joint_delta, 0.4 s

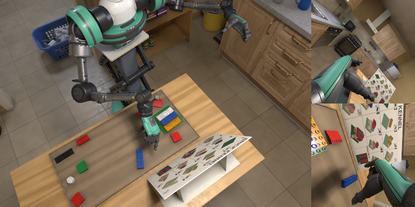R joints 35 34 -33 102 6 -90 9, 546 -290 1010, 1 -57 -82, 99 12 -8, 72, tips 15 -12 123, 16 106 124, 6 43 74, -10 40 66, -21 39 59. L joints -11 44 32 106 -66 46 -149, 475 377 1190, 39 -92 -2, -92 -39 2, 96, tips 15 12 123, 21 -106 124, 4 -106 125, -13 -107 122, -28 -104 102. Torso joints 362. Base. Camera 892 -485 2014, -40 31 -86, 66 75 -4

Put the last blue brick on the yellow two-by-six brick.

R533450498401410446606501t500500500i500500500m500500500r500500500l500500500 B500500500
